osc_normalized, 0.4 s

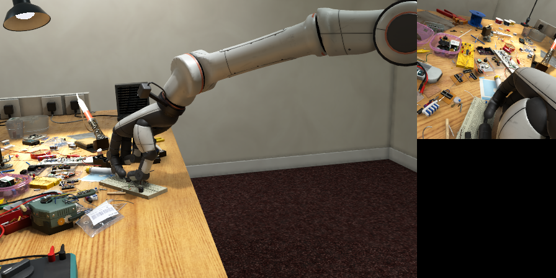R 569 761 749, -15 23 -96, 77 63 3, 2, tips 25 50 155, 26 82 157, 9 63 92, -14 60 82, -31 59 74. Camera -384 711 1064, 96 -14 -24, -16 -99 -5

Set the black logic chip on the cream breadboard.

[0.002, 0.000, -0.018, 0.000, 0.000, 0.000, 1.00, 0.004, -0.007, 0.003, 0.000, 0.000, 0.000, 0.000, 0.000, 0.000, 0.000, 0.000, 0.000, 0.000, 0.000, 0.000]
